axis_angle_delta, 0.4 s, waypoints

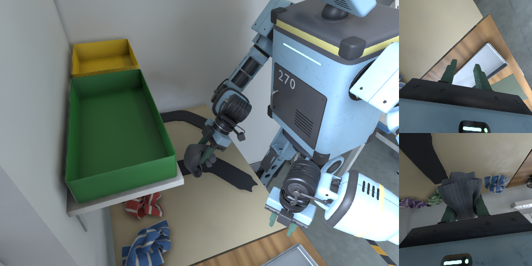R 449 13 955, 59 0 -80, 2 100 1, 37. L 319 317 912, -1 0 -100, -57 82 1, 40. Base. Camera 669 553 1553, -29 -71 -65, -93 36 1

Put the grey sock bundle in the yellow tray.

right position: 1.1 -2.0 3.5; rotation: 0.01 -1.00 0.01 6.1; gripper: 3.6
left position: 0.0 0.0 0.0
